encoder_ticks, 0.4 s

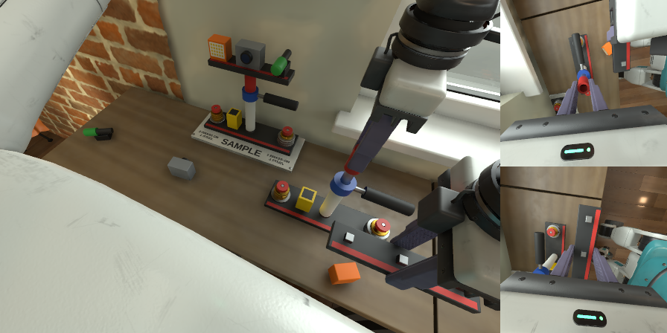R joints 92 38 -81 131 -83 96 1, 309 -119 168, 0 0 -100, -100 -3 0, 46. L joints 112 10 -97 89 112 -88 -12, 421 -15 228, 0 0 -100, -100 -1 0, 26. Torso joints 315. Base. Head 28 54. Camera 135 34 515, 52 28 -81, 47 -88 0
3092,2484,1121,3538,1107,3144,2062,46,3319,2159,947,3061,3317,1051,1912,26,315,0,0,2048,2366,2662

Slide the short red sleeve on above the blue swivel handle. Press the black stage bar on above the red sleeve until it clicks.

3093,2483,1122,3538,1109,3144,2062,36,3305,2159,921,3077,3303,1084,1918,0,315,0,0,2048,2365,2662
